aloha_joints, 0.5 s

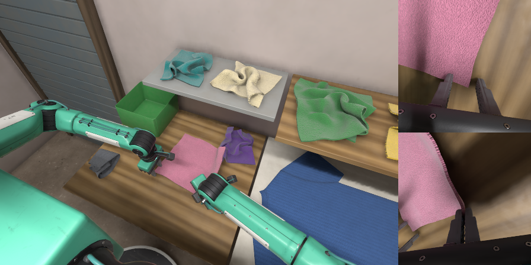R joints 53 59 -86 127 -132 56 -77, 444 -179 46, 26 33 -91, -43 -80 -42, 3. L joints 62 26 -91 108 55 -84 -6, 478 39 23, 11 0 -99, -99 0 -11, 38. Torso joints 688. Base. Camera 119 -328 808, 60 27 -75, 41 -91 -1
[1.076, 0.447, -1.595, 1.882, 0.959, -1.469, -0.097, 0.35, 0.921, 1.029, -1.499, 2.216, -2.297, 0.980, -1.342, 0.03, 0.688, 0.000, 0.000, 0.000]

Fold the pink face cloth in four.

[1.072, 0.448, -1.597, 1.879, 0.954, -1.464, -0.099, 0.35, 0.921, 1.029, -1.499, 2.217, -2.298, 0.979, -1.341, 0.02, 0.688, 0.000, 0.000, 0.000]
